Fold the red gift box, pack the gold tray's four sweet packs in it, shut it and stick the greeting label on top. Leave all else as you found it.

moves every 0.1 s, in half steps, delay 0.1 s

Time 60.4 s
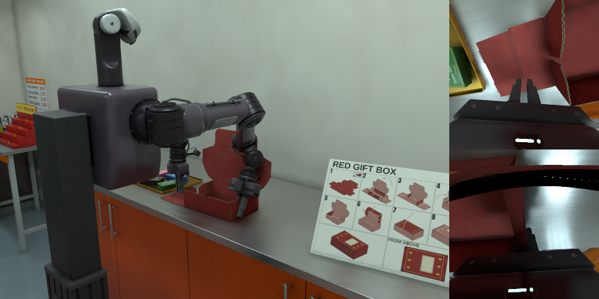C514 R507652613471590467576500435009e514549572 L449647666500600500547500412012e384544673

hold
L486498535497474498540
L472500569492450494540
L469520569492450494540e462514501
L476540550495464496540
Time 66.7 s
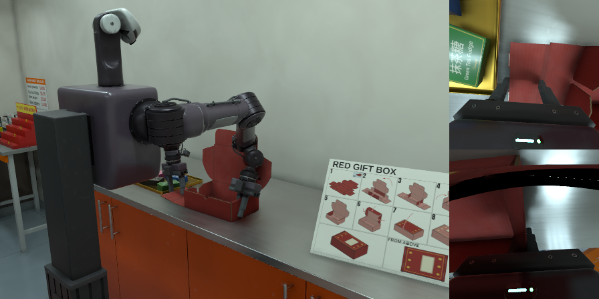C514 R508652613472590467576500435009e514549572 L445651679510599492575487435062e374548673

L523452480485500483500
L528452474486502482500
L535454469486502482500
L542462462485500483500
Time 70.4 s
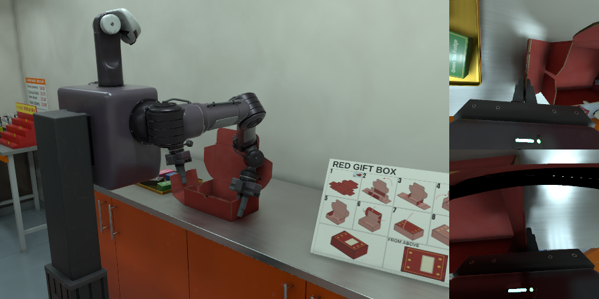C514 R507652613470590468575501434009e515549572 L453638672515598486574480436002e373544673

L548460458518500519500
L555470452518500519500e614458480
L558482449518500522500e631448462
L550490455516500518500e620456454
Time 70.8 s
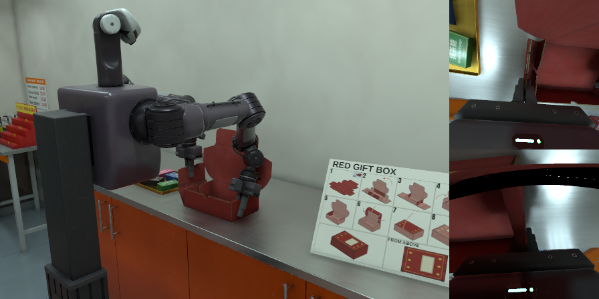C514 R507652613471590467575500434009e514549572 L462630664500600500575500434002e393536671

L528496474510500510500
L509498492
hold
hold
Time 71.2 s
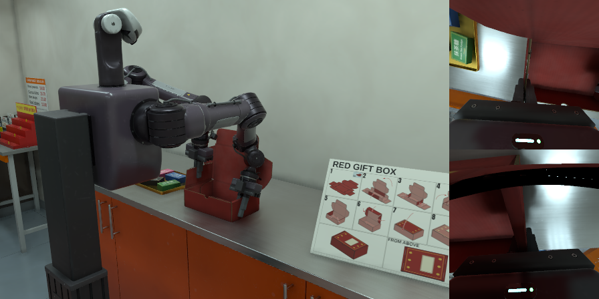C514 R508652613471590467575501434009e514549572 L469629659489599509574514435002e409530664

L502500497500498497540
L502498497498498499540
L502498497498498499540
L502498497500500497540
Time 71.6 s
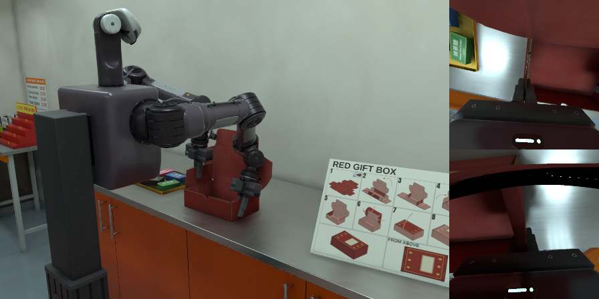C514 R508652613471590467575500434009e514549572 L469629659490599508574513435002e409530665

L501500498498500499537
hold
hold
L500498497
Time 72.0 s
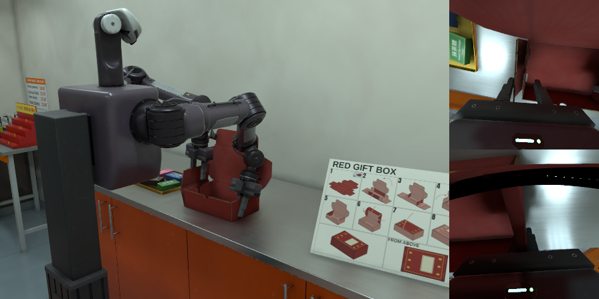C514 R508652613471590467575500434009e515549572 L469629659491599508575512435045e409531665

L496496499493500492500
L488492506478500473500
L479486517463500456500
L468486525457500451500
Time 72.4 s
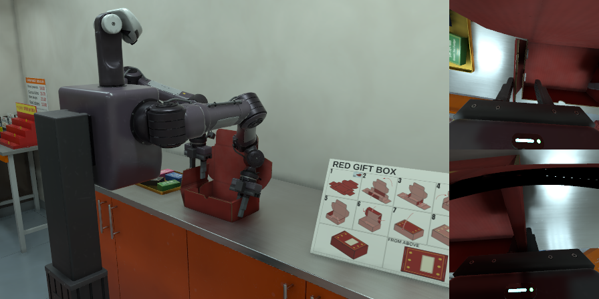C514 R508652613471590468576501434009e515549572 L469628659499600500575501434045e400532668

L460486532457500451500e342546511
L457486535457500451500e361544493
L452484539458500452500e382542482
L439490549463498456500e408538474
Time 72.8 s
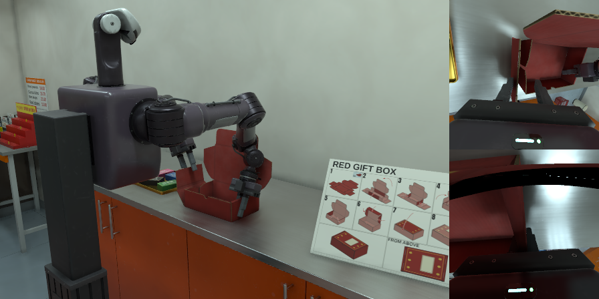C514 R508652613471590467575500434009e515549572 L461625666535588469567453442045e365541671

L437504555471498465500e439532481
L447538545480500477500e481524495
L477562520487500487500
L519570482494500495500
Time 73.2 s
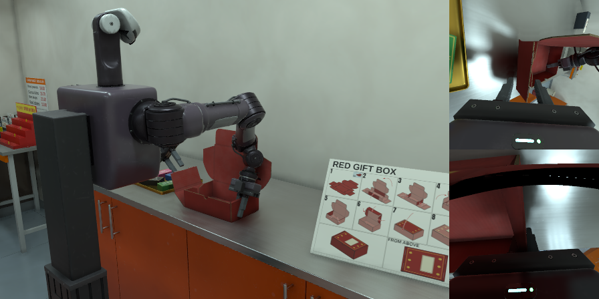C514 R507652613471590468575500434009e515549572 L448627677556567452551426456045e350548667

L546566457
L551548454
L543530460
L537516465
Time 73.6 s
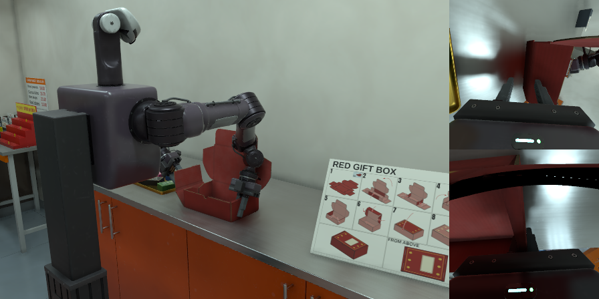C514 R508652613471590467576500434009e515549572 L455641671557564449549423458045e357554670

L532500469
L529478472
L527466475502500501500e509488505
L531464473505500504500e515480504
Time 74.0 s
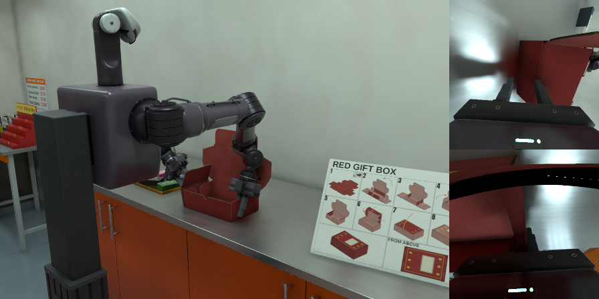C514 R508652613471590467576500435009e514549572 L461641665558564449549423458044e360555670

L533472467506500505500
L536482467508500509500
L529490472508500509500
L518494484
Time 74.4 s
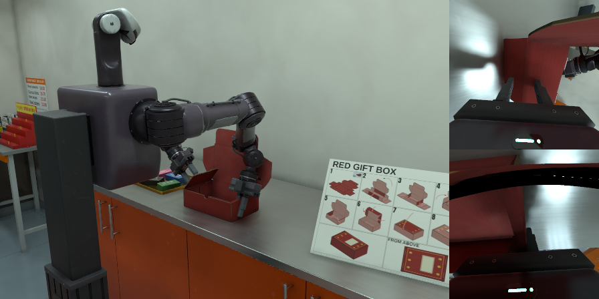C514 R508652613471590467576500435009e515549572 L468635659555569453552428455044e363552671

L506498492
hold
hold
L495508504500500500496
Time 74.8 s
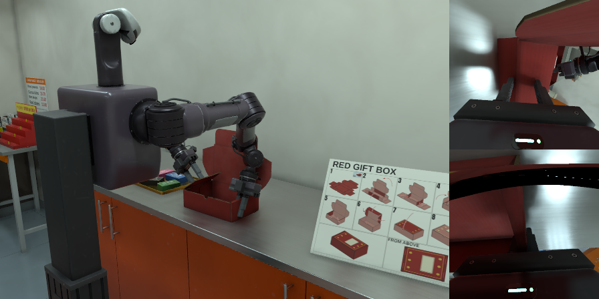C514 R508652613472590467576500435009e514549572 L470635657554571454553429454045e365552672

L489516507502500504500
L494518505517500521500
L500514500533500539500
L502512497542500550500e594452510
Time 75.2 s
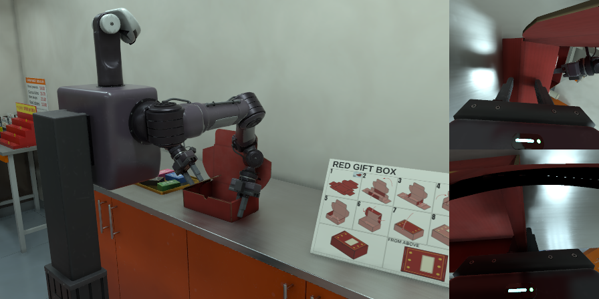C514 R508653613472590467576500434009e515549572 L469637658549575457557434450043e367551672

L501512496544500552496
L498512499545500550500
L497514500542500548496
L497526498530500536500
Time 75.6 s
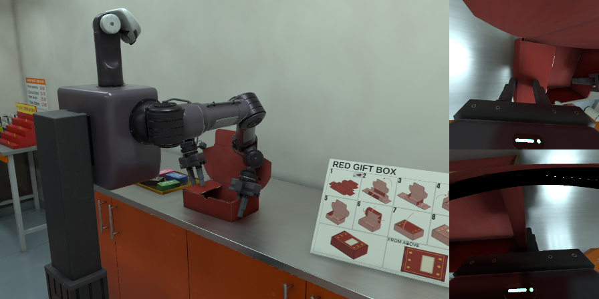C514 R508653613472590468575500434009e515549572 L470639658518597484573476436037e388542672

L493540492513500525496
L476544479487502530500e562520482
L460542464465502539496e564526479
L454530459454500543500
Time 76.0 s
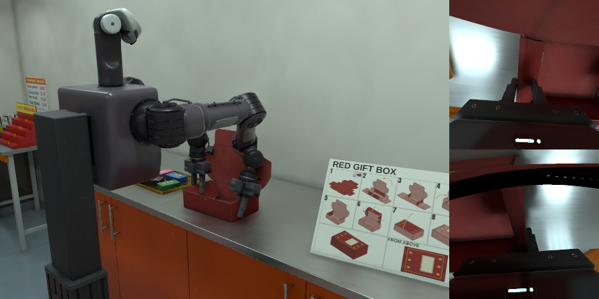C514 R508653613472591468576500435009e515549572 L468645656495600493575499434030e406542668

L459516465455500541496
L472508481472500526500
L483506489
hold
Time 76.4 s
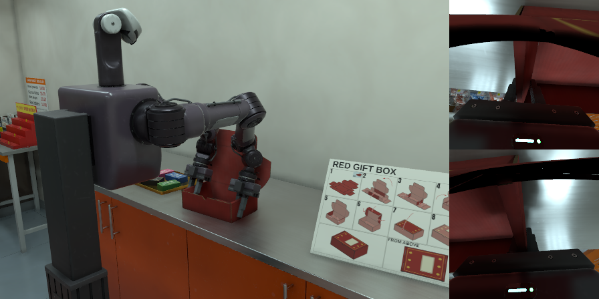C514 R507653613473591468577500436009e515549572 L462649650471589466575499434025e418548663

hold
L490500497499500504490
L490496497500500503490
L488494499500502503490
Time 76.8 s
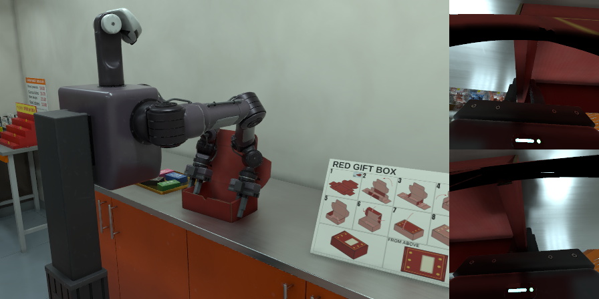C514 R507653613473590467577500436009e514549572 L462648650470589464576499435022e418548663

L491494498502502504490e515490491
L491498498502500504491
L492500497502500504491
L494500498502502504492
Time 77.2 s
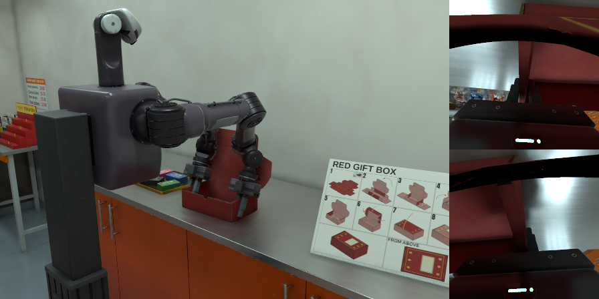C514 R507653613472590467577501437009e514549572 L461647650470588464576499435016e418546663

L494500498502502501493
L495500496502502501493
L495500496502502504493
L496500495502502504494
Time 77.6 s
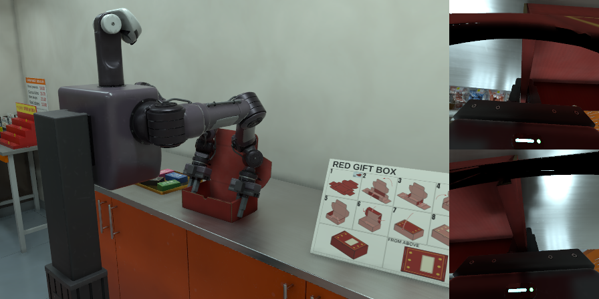C514 R507653613472590467577501436009e515549572 L461647650470588464576499435012e418546663

L498500493502502501495
L499500494500502500495
L499500494500504500495
hold
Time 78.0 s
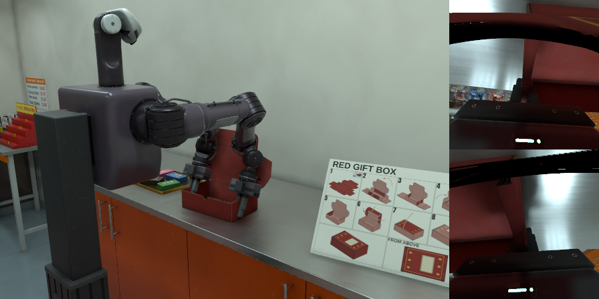C514 R508653613472590467577500436009e514549572 L460647650469588464576500436009e418547663

R496504489492506507506 L499502494501504498506
L499510494
L499520494
L499522494
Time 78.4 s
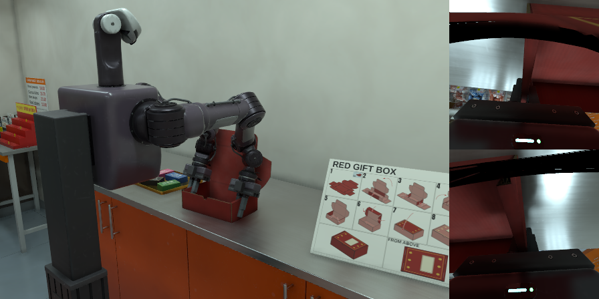C514 R507653613473590467577500436009e514549572 L460648650470588464576500436009e418547663

L499526494499504502500
R497506490 L499530494499502502506
R499508492 L499530494
R499514492 L499524494
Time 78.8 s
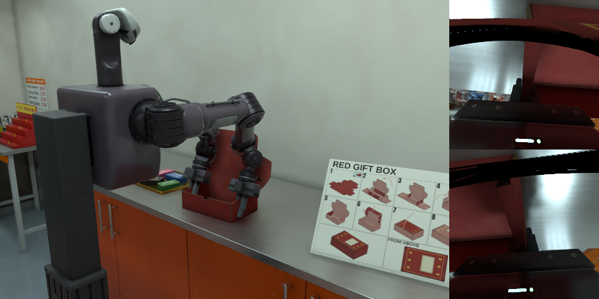C514 R507653613472590467577500436009e514549573 L460651650470588464576500435010e419549662

R499520492 L498524493499504502500
R499522492 L498526493
hold
hold
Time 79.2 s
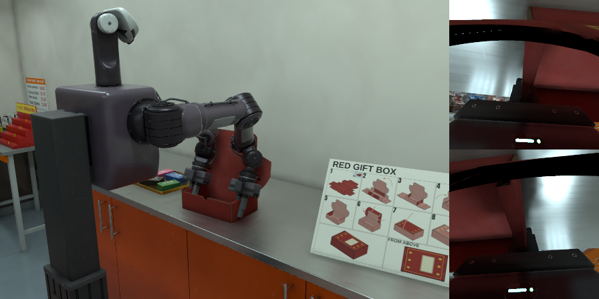C514 R507653613472590467577500436009e513550573 L461653651472590467576500436010e419550662

R497524490
hold
hold
R496524495492504507540 L498522493494504505540
R497524498492504507540 L499522494494504505540
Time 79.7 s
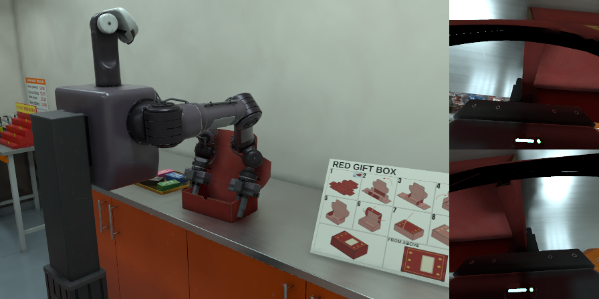C514 R507653613473590467577500436009e513550573 L461653651472590467576500436010e419550662

R497524498494504508540 L499522494494504505540
R498524496492504507540 L499522494494504508540
R502522491486504502540 L496520499500504513540
R505518486480502497540 L492518501504504518540
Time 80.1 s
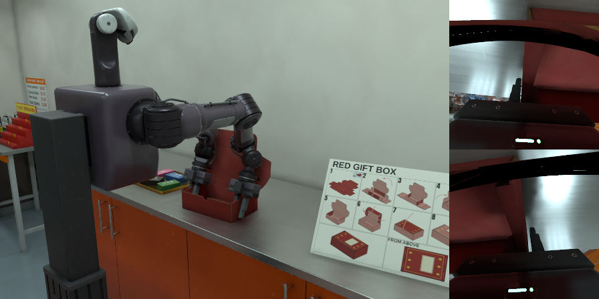C514 R507653613473591468576500435030e513550573 L461653651472590468576501436019e419550662

R504514488482500501529 L494514498498504516540
R499510489487500510500 L496508495489504507500
R493500489492500517500 L500500490484504501500
R490488490499498514500 L500486490487504497500
